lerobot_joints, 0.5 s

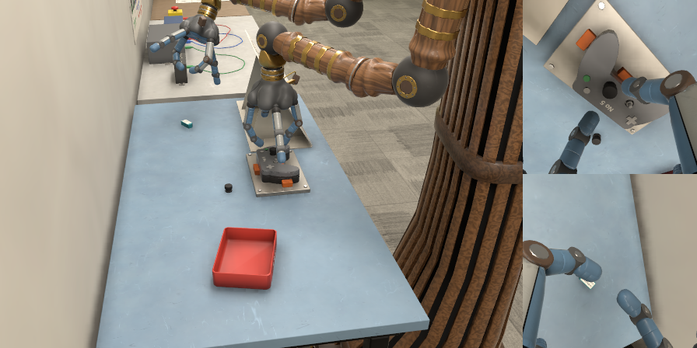R joints 41 18 -18 83 39 -90 21, 702 -390 201, 36 45 -82, 76 -65 -2, 33, tips 0 -26 163, 146 0 157, 0 26 163, -146 0 157. L joints -60 4 16 93 -2 -97 53, 430 -106 98, 1 0 -100, -99 -16 -1, 46, tips 0 33 179, 146 0 157, 1 -33 179, -146 0 157. Torso joints 676. Base. Camera 422 1212 740, 3 -87 -49, -100 -2 -2
{"right_j1.pos": 41.2, "right_j2.pos": 17.9, "right_j3.pos": -17.7, "right_j4.pos": 83.5, "right_j5.pos": 38.8, "right_j6.pos": -89.9, "right_j7.pos": 20.8, "right_grip.pos": 17, "right_thumb_x.pos": 0.0, "right_thumb_y.pos": -26.2, "right_thumb_z.pos": 162.8, "right_index_x.pos": 146.2, "right_index_y.pos": 0.0, "right_index_z.pos": 157.1, "right_middle_x.pos": 0.0, "right_middle_y.pos": 26.0, "right_middle_z.pos": 162.7, "right_ring_x.pos": -146.3, "right_ring_y.pos": 0.0, "right_ring_z.pos": 157.3, "left_j1.pos": -59.9, "left_j2.pos": 4.1, "left_j3.pos": 15.9, "left_j4.pos": 93.3, "left_j5.pos": -1.6, "left_j6.pos": -96.8, "left_j7.pos": 53.2, "left_grip.pos": 24, "left_thumb_x.pos": 0.0, "left_thumb_y.pos": 32.9, "left_thumb_z.pos": 179.2, "left_index_x.pos": 145.9, "left_index_y.pos": 0.0, "left_index_z.pos": 157.4, "left_middle_x.pos": 0.5, "left_middle_y.pos": -32.9, "left_middle_z.pos": 179.1, "left_ring_x.pos": -145.9, "left_ring_y.pos": 0.0, "left_ring_z.pos": 157.4, "t1.pos": 676.5, "forward.pos": 0.0, "left.pos": 0.0, "turn_left.pos": 0.0}

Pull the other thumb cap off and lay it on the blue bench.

{"right_j1.pos": 41.2, "right_j2.pos": 17.9, "right_j3.pos": -17.7, "right_j4.pos": 83.5, "right_j5.pos": 38.8, "right_j6.pos": -89.9, "right_j7.pos": 20.8, "right_grip.pos": 17, "right_thumb_x.pos": 0.0, "right_thumb_y.pos": -26.5, "right_thumb_z.pos": 162.8, "right_index_x.pos": 145.6, "right_index_y.pos": 0.0, "right_index_z.pos": 157.3, "right_middle_x.pos": 0.0, "right_middle_y.pos": 26.4, "right_middle_z.pos": 162.5, "right_ring_x.pos": -146.7, "right_ring_y.pos": 0.0, "right_ring_z.pos": 157.5, "left_j1.pos": -59.7, "left_j2.pos": 4.2, "left_j3.pos": 15.6, "left_j4.pos": 89.6, "left_j5.pos": -1.2, "left_j6.pos": -93.2, "left_j7.pos": 53.3, "left_grip.pos": 24, "left_thumb_x.pos": 0.0, "left_thumb_y.pos": 33.1, "left_thumb_z.pos": 179.0, "left_index_x.pos": 145.7, "left_index_y.pos": 0.0, "left_index_z.pos": 157.6, "left_middle_x.pos": 0.5, "left_middle_y.pos": -33.1, "left_middle_z.pos": 179.1, "left_ring_x.pos": -145.7, "left_ring_y.pos": 0.0, "left_ring_z.pos": 157.6, "t1.pos": 676.5, "forward.pos": 0.0, "left.pos": 0.1, "turn_left.pos": 0.0}
